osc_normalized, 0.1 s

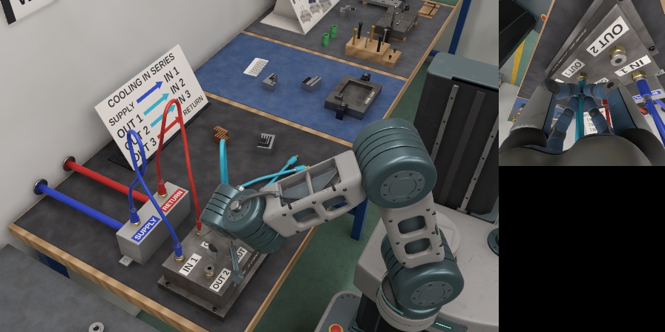R 249 -355 980, -44 -29 -85, -1 -95 32, 15, tips 0 -17 157, 17 0 156, 0 16 156, -17 0 156. Base. Camera 836 31 1833, -63 -36 -69, -50 87 0

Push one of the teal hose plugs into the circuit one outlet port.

[0.000, 0.000, 0.000, 0.000, 0.000, 0.000, 0.57, 0.000, -0.007, -0.002, 0.000, 0.000, 0.000, 0.000, 0.000, 0.000, 0.000, 0.000, 0.000, 0.000, 0.000, 0.000]
